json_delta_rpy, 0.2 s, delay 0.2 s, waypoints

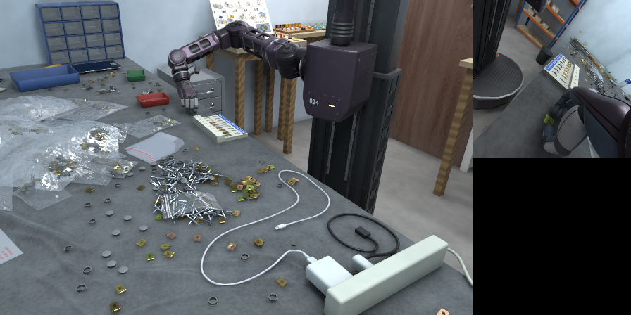R 245 -475 2, 0 0 -100, 38 93 0, 12, tips 14 22 90, 14 57 92, 5 37 63, -8 34 55, -18 33 50. Base. Camera 1184 550 512, -68 -58 -45, -65 76 1

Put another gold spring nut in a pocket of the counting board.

{"arm": {"position": {"x": -1.8, "y": 1.0, "z": -5.8}, "rotation": {"roll": -0.1, "pitch": 0.1, "yaw": 0.2}, "thumb": {"thumb_x": 0.0, "thumb_y": -0.2, "thumb_z": 0.0}, "index": {"index_x": 0.1, "index_y": -0.4, "index_z": -0.1}, "middle": {"middle_x": 0.0, "middle_y": 0.1, "middle_z": -1.3}, "ring": {"ring_x": 0.0, "ring_y": 0.0, "ring_z": -0.2}, "little": {"little_x": 0.2, "little_y": 0.0, "little_z": 0.1}}}
